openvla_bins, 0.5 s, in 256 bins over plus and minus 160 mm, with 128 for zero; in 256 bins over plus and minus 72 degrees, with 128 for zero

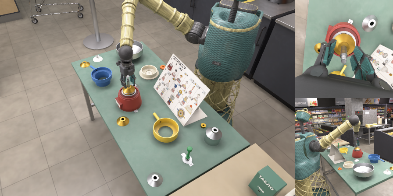R -125 -101 1509, 0 71 71, 81 -41 41, 54. Base. Camera 1192, 0 -70 -71

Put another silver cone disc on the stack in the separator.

128 74 74 128 128 128 122 128 128 128
